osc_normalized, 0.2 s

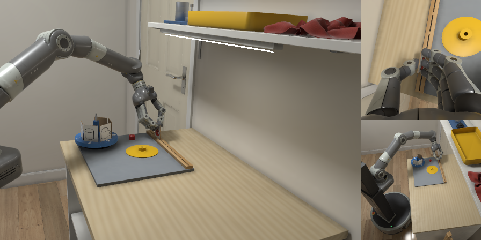R 693 -345 87, -18 -53 -83, -73 64 -24, 1, tips 0 -14 176, 30 10 178, 0 11 179, -30 11 178. Base. Camera -643 -797 541, 93 24 -29, 26 -96 5

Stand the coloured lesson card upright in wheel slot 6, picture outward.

[0.001, 0.001, 0.106, 0.000, 0.000, 0.000, 1.00, 0.000, 0.006, 0.000, 0.000, 0.000, 0.000, 0.000, -0.008, -0.004, 0.000, -0.007, -0.003, 0.000, 0.000, 0.000]
